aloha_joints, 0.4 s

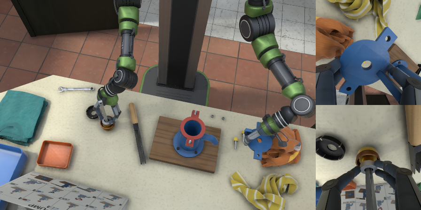R joints -8 -2 78 -48 -70 -50, 522 -246 59, 46 -3 -89, 11 99 2, 30, tips 0 -25 145, 12 21 145, -12 22 145. L joints 31 15 76 52 -90 89, 550 370 161, 12 -17 -98, 48 -85 20, 66, tips 0 43 143, 12 -41 145, -12 -39 145. Torso joints 831. Camera 1038 64 1277, -45 -8 -89, -18 98 1
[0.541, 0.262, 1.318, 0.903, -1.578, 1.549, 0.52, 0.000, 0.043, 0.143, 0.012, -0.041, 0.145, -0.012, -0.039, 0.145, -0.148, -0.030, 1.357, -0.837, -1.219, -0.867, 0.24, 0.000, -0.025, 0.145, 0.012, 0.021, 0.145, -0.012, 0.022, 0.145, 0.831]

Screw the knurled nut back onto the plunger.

[0.539, 0.261, 1.325, 0.902, -1.580, 1.555, 0.41, 0.000, 0.014, 0.137, 0.012, -0.021, 0.143, -0.012, -0.024, 0.144, -0.213, 0.338, 0.869, -0.570, -1.813, -0.073, 0.12, 0.000, -0.010, 0.140, 0.012, 0.012, 0.143, -0.012, 0.010, 0.143, 0.831]
